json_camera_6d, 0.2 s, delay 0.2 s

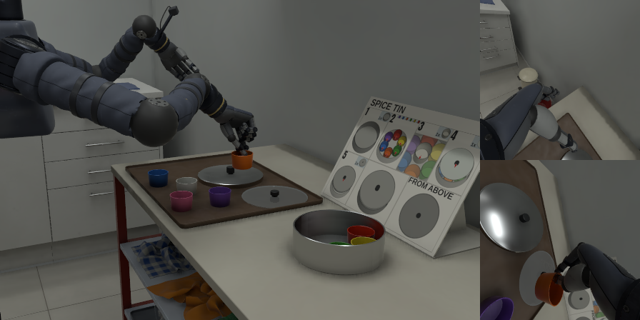R 15 -22 1430, 41 91 -1, 55 -23 80, 0, tips 15 38 124, 17 52 126, 6 44 67, -10 41 59, -21 41 54. L -140 -281 1735, 74 67 1, 4 -2 -100, 96, tips 15 12 123, 21 -106 124, 4 -106 125, -13 -107 122, -28 -104 102. Base. Camera 501, 0 -96 -28
{"right": {"position": [0.015, -0.022, 1.430], "rotation": [-0.729, 0.334, 0.597, 0.550, -0.233, 0.802], "gripper": 0.000, "thumb": [0.015, 0.038, 0.124], "index": [0.017, 0.052, 0.126], "middle": [0.006, 0.044, 0.067], "ring": [-0.010, 0.041, 0.059], "little": [-0.021, 0.041, 0.054]}, "left": {"position": [-0.140, -0.281, 1.735], "rotation": [0.673, -0.739, 0.038, 0.036, -0.018, -0.999], "gripper": 0.096, "thumb": [0.015, 0.012, 0.123], "index": [0.021, -0.106, 0.124], "middle": [0.004, -0.106, 0.125], "ring": [-0.013, -0.107, 0.122], "little": [-0.028, -0.104, 0.102]}, "base": [0.000, 0.000, 0.000]}

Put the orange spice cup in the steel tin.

{"right": {"position": [0.054, 0.003, 1.345], "rotation": [-0.648, 0.309, 0.696, 0.671, -0.202, 0.714], "gripper": 0.000, "thumb": [0.016, 0.044, 0.122], "index": [0.018, 0.045, 0.123], "middle": [0.006, 0.045, 0.067], "ring": [-0.010, 0.041, 0.059], "little": [-0.021, 0.040, 0.054]}, "left": {"position": [-0.140, -0.281, 1.735], "rotation": [0.673, -0.739, 0.038, 0.037, -0.018, -0.999], "gripper": 0.096, "thumb": [0.015, 0.012, 0.123], "index": [0.021, -0.106, 0.124], "middle": [0.004, -0.106, 0.125], "ring": [-0.013, -0.107, 0.122], "little": [-0.028, -0.104, 0.102]}, "base": [0.000, 0.000, 0.000]}
